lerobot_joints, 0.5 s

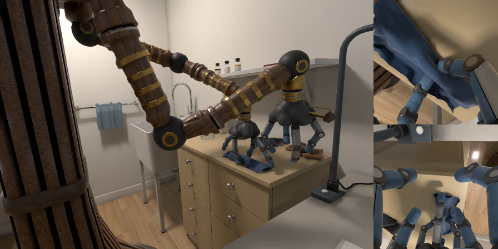R joints -5 15 33 109 5 -114 -158, 614 -408 269, 21 13 -97, -67 74 -5, 89, tips 0 -54 179, 54 0 179, 0 54 179, -54 0 179. L joints -6 73 -112 66 82 -64 -103, 620 -192 167, 0 0 -100, 100 0 0, 14, tips 0 18 177, 140 0 161, 0 -15 176, -140 0 161. Torso joints 464. Base. Camera 0 -781 494, 48 86 -18, 86 -50 -7
{"right_j1.pos": -4.6, "right_j2.pos": 14.9, "right_j3.pos": 32.6, "right_j4.pos": 109.2, "right_j5.pos": 4.8, "right_j6.pos": -114.3, "right_j7.pos": -158.1, "right_grip.pos": 46, "right_thumb_x.pos": 0.0, "right_thumb_y.pos": -54.4, "right_thumb_z.pos": 179.2, "right_index_x.pos": 54.5, "right_index_y.pos": 0.0, "right_index_z.pos": 178.8, "right_middle_x.pos": 0.3, "right_middle_y.pos": 54.5, "right_middle_z.pos": 179.3, "right_ring_x.pos": -54.4, "right_ring_y.pos": -0.1, "right_ring_z.pos": 179.1, "left_j1.pos": -6.0, "left_j2.pos": 72.8, "left_j3.pos": -111.9, "left_j4.pos": 66.1, "left_j5.pos": 82.0, "left_j6.pos": -63.7, "left_j7.pos": -102.7, "left_grip.pos": 7, "left_thumb_x.pos": 0.0, "left_thumb_y.pos": 18.3, "left_thumb_z.pos": 177.4, "left_index_x.pos": 140.0, "left_index_y.pos": 0.0, "left_index_z.pos": 160.6, "left_middle_x.pos": -0.2, "left_middle_y.pos": -15.3, "left_middle_z.pos": 176.1, "left_ring_x.pos": -139.7, "left_ring_y.pos": 0.0, "left_ring_z.pos": 160.8, "t1.pos": 463.8, "forward.pos": 0.0, "left.pos": 0.0, "turn_left.pos": 0.0}

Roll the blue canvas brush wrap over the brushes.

{"right_j1.pos": -4.6, "right_j2.pos": 14.9, "right_j3.pos": 32.6, "right_j4.pos": 109.2, "right_j5.pos": 4.8, "right_j6.pos": -114.3, "right_j7.pos": -158.1, "right_grip.pos": 46, "right_thumb_x.pos": 0.0, "right_thumb_y.pos": -54.5, "right_thumb_z.pos": 179.2, "right_index_x.pos": 54.6, "right_index_y.pos": 0.0, "right_index_z.pos": 178.7, "right_middle_x.pos": 0.3, "right_middle_y.pos": 54.6, "right_middle_z.pos": 179.2, "right_ring_x.pos": -54.5, "right_ring_y.pos": -0.1, "right_ring_z.pos": 179.0, "left_j1.pos": -6.1, "left_j2.pos": 72.8, "left_j3.pos": -111.9, "left_j4.pos": 66.0, "left_j5.pos": 82.0, "left_j6.pos": -63.6, "left_j7.pos": -102.7, "left_grip.pos": 0, "left_thumb_x.pos": 0.0, "left_thumb_y.pos": 13.7, "left_thumb_z.pos": 175.0, "left_index_x.pos": 140.1, "left_index_y.pos": 0.0, "left_index_z.pos": 160.7, "left_middle_x.pos": -0.1, "left_middle_y.pos": -10.1, "left_middle_z.pos": 173.5, "left_ring_x.pos": -139.1, "left_ring_y.pos": 0.0, "left_ring_z.pos": 161.0, "t1.pos": 463.8, "forward.pos": 0.2, "left.pos": -0.1, "turn_left.pos": 0.0}
